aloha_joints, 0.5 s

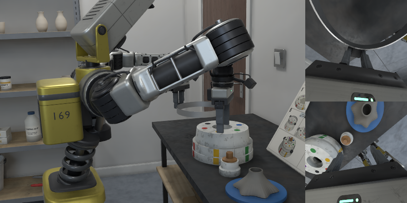R joints 123 36 -114 109 -66 78 -73, 402 -131 178, 0 0 -100, -66 -75 0, 83. L joints 109 60 -112 78 100 -86 -46, 492 410 129, 0 1 -100, -88 -47 -1, 27. Torso joints 424. Base. Camera -132 -1025 464, 32 93 -20, 94 -33 -4
[1.897, 1.042, -1.961, 1.363, 1.745, -1.502, -0.795, 0.25, 2.141, 0.623, -1.996, 1.908, -1.161, 1.366, -1.275, 0.75, 0.424, 0.000, 0.000, 0.000]

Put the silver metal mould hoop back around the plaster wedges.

[1.887, 0.828, -1.917, 1.430, 1.795, -1.489, -0.851, 0.13, 2.160, 0.669, -2.002, 1.942, -1.159, 1.383, -1.287, 0.75, 0.424, 0.000, 0.000, 0.000]
